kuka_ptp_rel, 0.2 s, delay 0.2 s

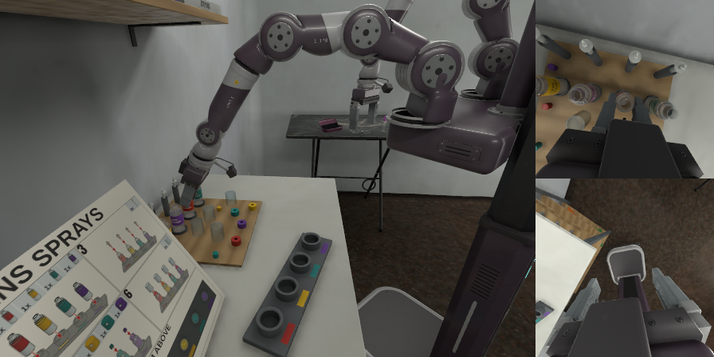R joints -29 21 20 115 0 24 29, 349 -28 1019, 0 0 -100, 0 -100 0, 94. L joints 46 63 15 67 1 9 -1, 464 610 890, 30 31 -90, 72 -69 0, 31. Torso joints 806. Base. Camera -230 824 1284, 73 -53 -44, -60 -80 -3

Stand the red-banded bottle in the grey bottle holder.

R: PTP_REL {A1 -0.06, A2 0.00, A3 -0.01, A4 -0.01, A5 -0.04, A6 0.02, A7 0.10}
L: PTP_REL {A1 2.62, A2 -7.60, A3 2.17, A4 7.14, A5 1.09, A6 -1.72, A7 -1.37}
L: GRIP(28.3)
